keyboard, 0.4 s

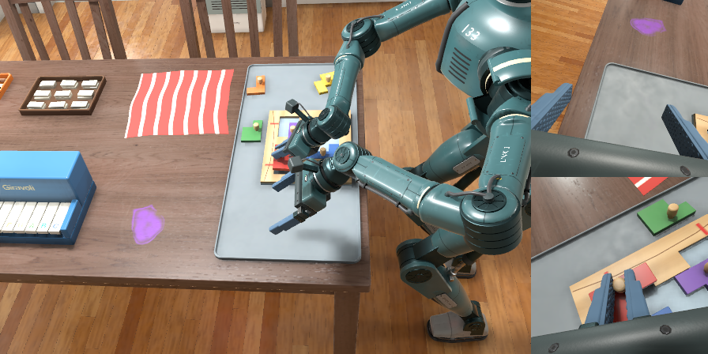R -51 1015 1019, -66 69 30, 39 -2 92, 14. L -52 924 759, -75 66 3, 6 2 100, 110. Base. Camera 1073, -6 74 67, 100 8 0

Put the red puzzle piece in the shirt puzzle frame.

R> d1 f8 k1 x14
